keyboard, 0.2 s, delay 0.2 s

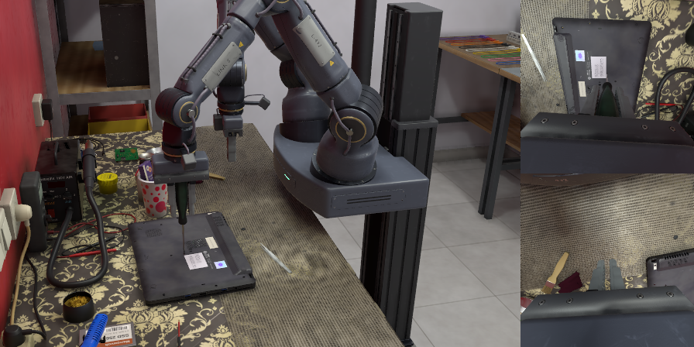R -71 625 1513, 0 100 0, 16 0 -99, 8. L -159 601 1159, 0 100 0, -97 0 -24, 26. Base. Camera 747, 0 41 91, 100 -1 0

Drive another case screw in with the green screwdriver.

L> d27 s33 x26
